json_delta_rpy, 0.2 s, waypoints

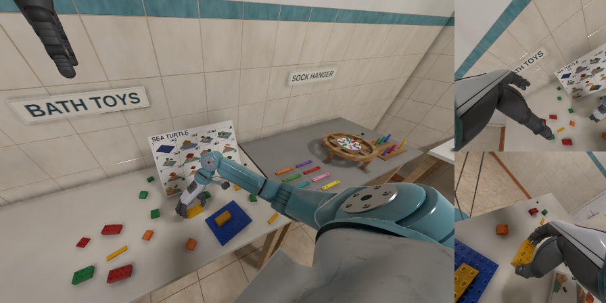R 451 -163 84, 1 0 -100, 10 100 0, 57, tips 15 12 125, 23 84 126, 7 84 125. L 472 -32 598, 0 0 -100, -100 0 0, 96, tips 15 12 123, 21 -106 124, 4 -106 125. Base. Camera 110 -55 634, 61 -50 -62, -63 -77 0

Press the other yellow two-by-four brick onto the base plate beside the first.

{"right": {"position": {"x": -53.7, "y": -44.3, "z": -5.2}, "rotation": {"roll": 0.3, "pitch": 0.3, "yaw": 2.5}, "grip": 0.44, "thumb": {"thumb_x": 2.5, "thumb_y": 36.8, "thumb_z": -9.2}, "index": {"index_x": -1.6, "index_y": -20.6, "index_z": -2.9}, "middle": {"middle_x": -0.5, "middle_y": -19.8, "middle_z": -4.9}}, "left": {"position": {"x": 0.2, "y": 0.4, "z": 0.0}}}
